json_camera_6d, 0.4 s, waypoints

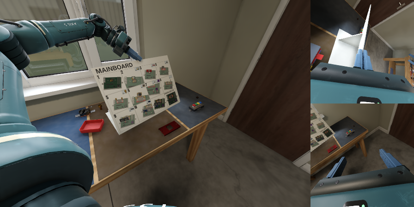R 500 68 148, -4 -1 100, 100 -3 4, 100. L -83 -225 523, 76 45 48, 54 -2 -84, 2. Base. Head 28 34. Camera 469, 0 -83 -56
{"right": {"position": [0.500, 0.068, 0.148], "rotation": [-0.027, -1.000, -0.010, 0.999, -0.027, 0.039], "gripper": 0.100}, "left": {"position": [-0.083, -0.225, 0.523], "rotation": [0.364, -0.894, 0.260, 0.542, -0.023, -0.840], "gripper": 0.002}, "base": [0.000, 0.000, 0.000], "head": [0.489, 0.594]}

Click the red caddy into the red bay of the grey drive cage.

{"right": {"position": [0.500, 0.068, 0.148], "rotation": [-0.027, -1.000, -0.011, 0.999, -0.027, 0.040], "gripper": 0.100}, "left": {"position": [-0.069, -0.171, 0.570], "rotation": [0.449, -0.865, 0.226, 0.455, 0.003, -0.890], "gripper": 0.000}, "base": [0.000, 0.000, 0.000], "head": [0.489, 0.594]}
